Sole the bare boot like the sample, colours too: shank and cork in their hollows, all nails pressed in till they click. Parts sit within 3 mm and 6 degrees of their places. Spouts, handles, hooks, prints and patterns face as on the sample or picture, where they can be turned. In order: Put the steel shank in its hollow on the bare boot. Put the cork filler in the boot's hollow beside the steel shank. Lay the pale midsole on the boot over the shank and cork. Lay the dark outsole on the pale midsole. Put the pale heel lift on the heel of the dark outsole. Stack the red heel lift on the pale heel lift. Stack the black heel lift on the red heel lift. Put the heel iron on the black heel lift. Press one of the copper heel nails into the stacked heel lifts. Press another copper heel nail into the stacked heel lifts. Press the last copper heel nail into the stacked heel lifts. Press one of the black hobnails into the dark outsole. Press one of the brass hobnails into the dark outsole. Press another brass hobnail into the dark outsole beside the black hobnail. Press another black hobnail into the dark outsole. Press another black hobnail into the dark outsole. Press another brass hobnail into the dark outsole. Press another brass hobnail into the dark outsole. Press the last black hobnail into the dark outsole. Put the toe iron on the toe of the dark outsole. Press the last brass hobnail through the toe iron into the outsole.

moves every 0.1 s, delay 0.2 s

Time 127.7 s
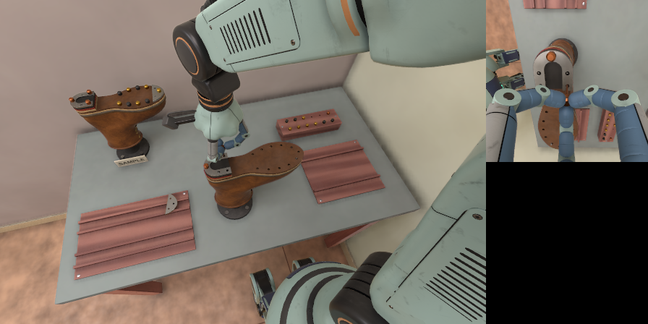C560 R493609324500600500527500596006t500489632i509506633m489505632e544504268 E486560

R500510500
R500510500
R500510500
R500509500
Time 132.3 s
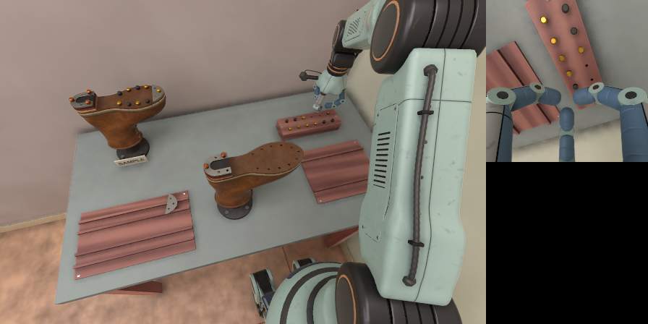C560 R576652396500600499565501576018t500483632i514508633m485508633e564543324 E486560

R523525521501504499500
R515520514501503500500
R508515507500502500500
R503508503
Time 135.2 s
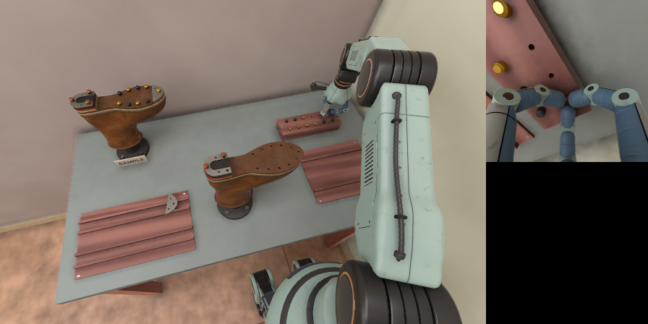C560 R591675409500600500572500570006t500489632i510505632m491506632e572570335 E486560

R500481500m521486477
R500479500
R497477496500499500500
R492475492500498500500
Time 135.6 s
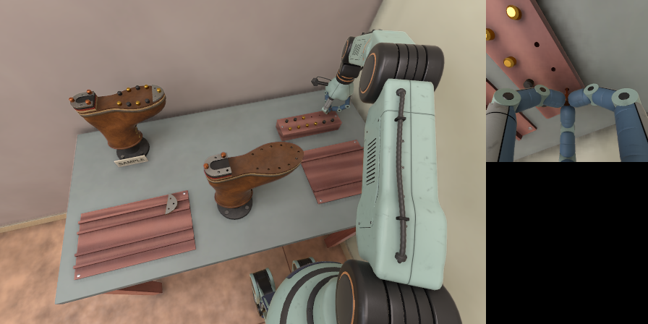C560 R590669409500600500572500570006t500489632i510505632m491506632e572567334 E486560

R483472484500496500500
R476471476499495500500
R471470471499495500500t500519483i475486474m522485475
R470472470500495500500t500521481i472485470m525484471
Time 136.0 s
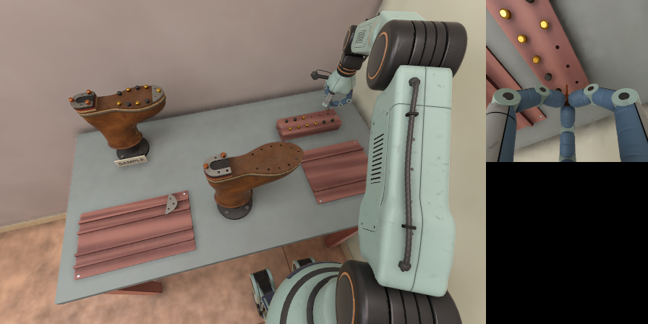C560 R585657404500600501569500573006t500489632i510505632m491506632e569555330 E486560

R469472469500495500500t500523478i470484465m527482466
R469473469499496500500t500524476i470483463m527482464
R468474469499496500500
R469474469499495501500
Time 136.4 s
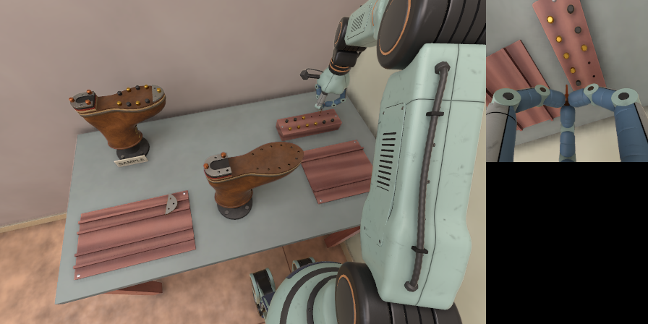C560 R570643389500600501563499578006t500489632i510505632m491506632e560533316 E486560

R469475469499495501500
R468475468499495500500
R468475468499495500500
R468475469499496500500
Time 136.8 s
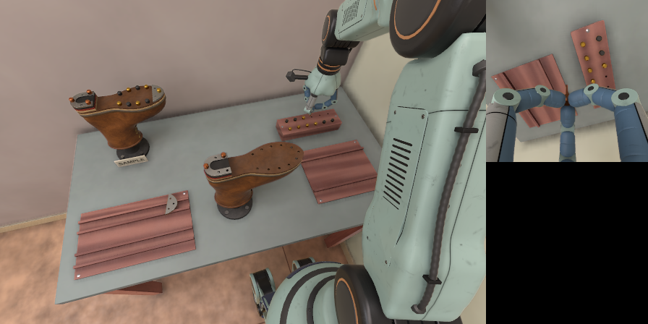C560 R558634377500600501557499582006t500489632i510505632m491506632e555523306 E486560

R468476469499496500500
R468477468499495501500
R468477467499495501500
R468477468499495500500
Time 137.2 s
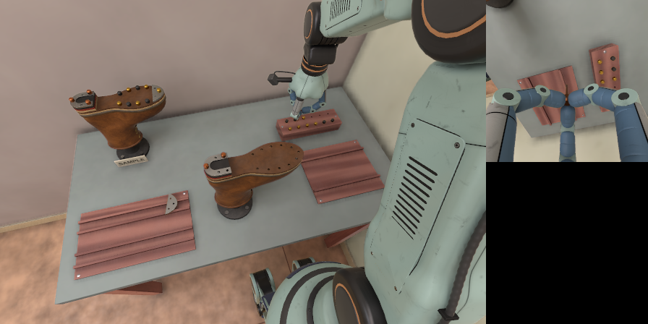C560 R544623363501600501552499586006t500489632i510505632m491506632e550513292 E486560

R467478468499495500500
R467479468499495501500
R467480467499495501500
R467481467499495500500
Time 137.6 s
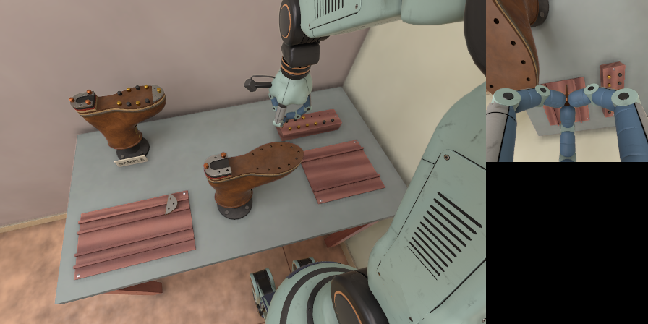C560 R530613348501600501545499589006t500489632i510505632m491506632e548506277 E486560

R465483466499495500500
R465486466499495501500
R464489465499495501500
R465493465499494500500
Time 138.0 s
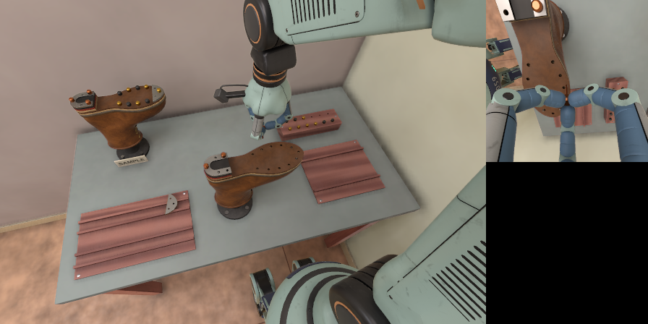C560 R515605334501600500538499593006t500489632i510505632m491506632e549502265 E486560

R468499468500494500500
R471505472500495501500
R479509480499497501500
R488510489499498501500
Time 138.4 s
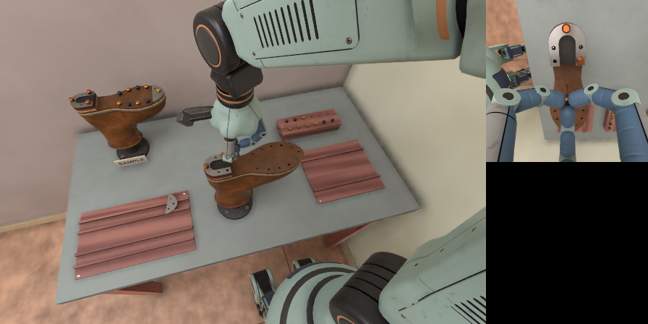C560 R500603319501600501530499595006t500489632i510505632m491506632e551501260 E486560

R494507495t501523478i470484466m526481467
Rt501520481i473486471m523482472
Rt501518484i476488476m520484476
hold
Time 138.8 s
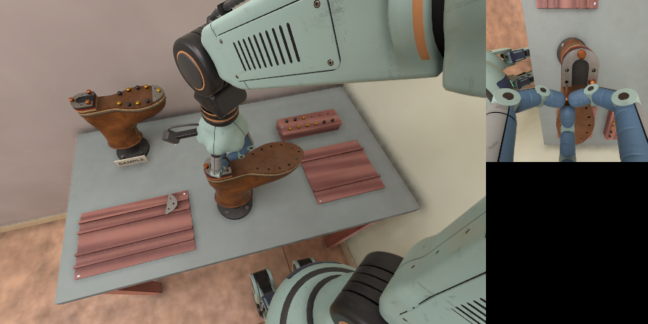C560 R495606314500600500527500596006t500489632i510505632m491506632e550501261 E486560

hold
R499501501
R499503501
R500504500
R500505500
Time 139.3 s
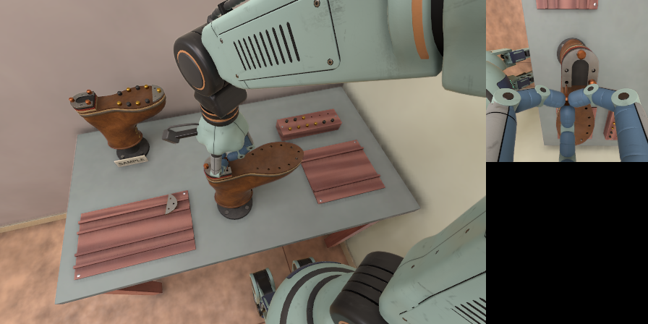C560 R495607315500600500527500596006t500489632i510505632m491506632e550501261 E486560

R500506500
R500507500
R500509500
R500510500
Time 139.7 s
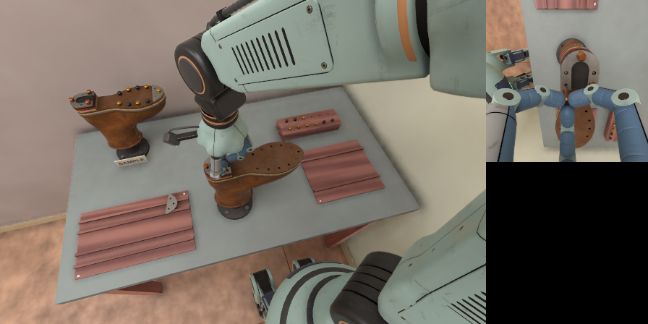C560 R495609315500600500527500596006t500489632i510505632m491506632e549502262 E486560

R500510500
R500509500
R500509500t501518484m520483476
R500510500
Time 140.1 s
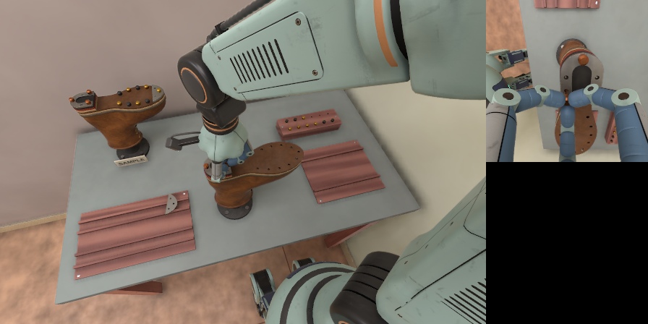C560 R495613315500600500527500596006t500489632i510505632m491506632e547502263 E486560

R500509500
R500507500
R500509501t501521481i474486473m523483472
R500511501t501523479i472485469m526482468
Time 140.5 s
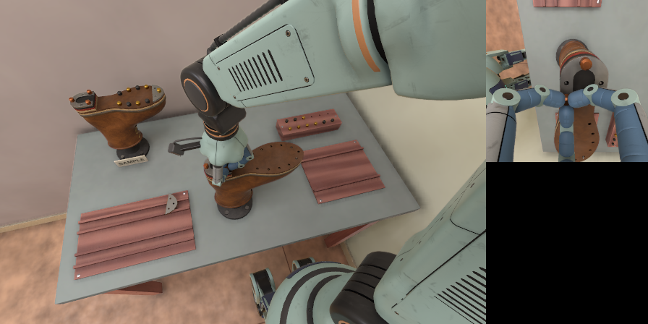C560 R495616315500600500527500596006t500489632i509505632m490505632e546503265 E486560

R500511501t500525478i470483464m529484465
hold
hold
R500505501t500514490i482490484m518490485
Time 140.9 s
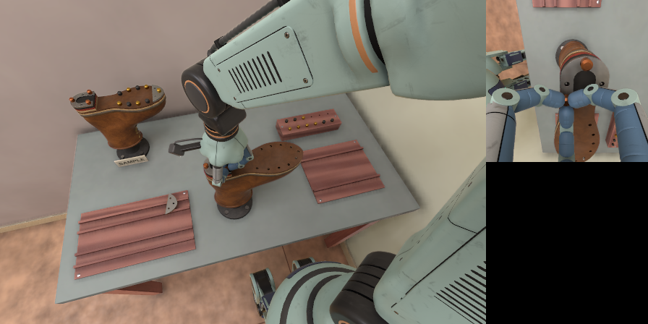C560 R495617315499600500527500596007t500488631i509505631m490505631e545503266 E486560

R500501501t500499500i499499500m501499500
R500499501t500498500i501501500m499501500
Rt500497500i502502500m498502500
Ri502502500m498502500
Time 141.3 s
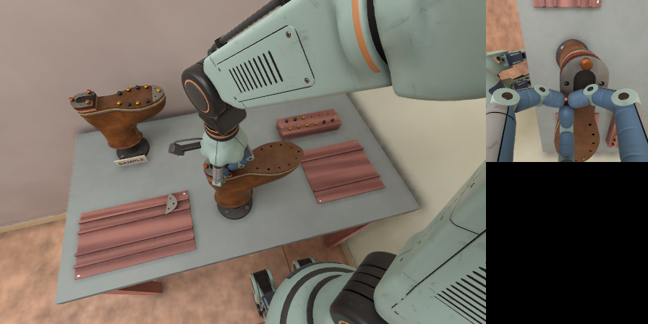C560 R495617315500600500527500596006t500488632i509505632m490505632e546503265 E486560

hold
Ri502501500m499501500
Ri502501501m499501501
R500498500t500498501i503502501m497502501
R501493503500501500500
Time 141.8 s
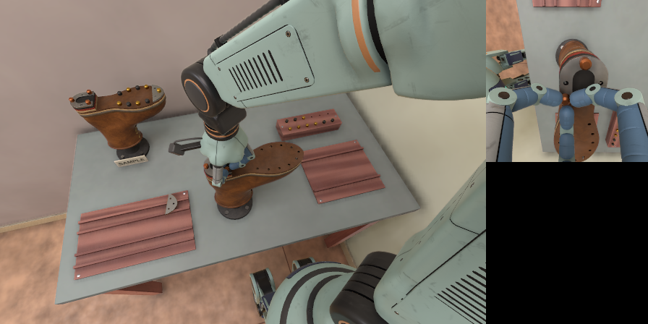C560 R495617315500600500527500596012t500485632i511506632m488507632e546503265 E486560

R504488507
R511487517500503500500i501501500
R518489529500506500500
R524497538500507500500
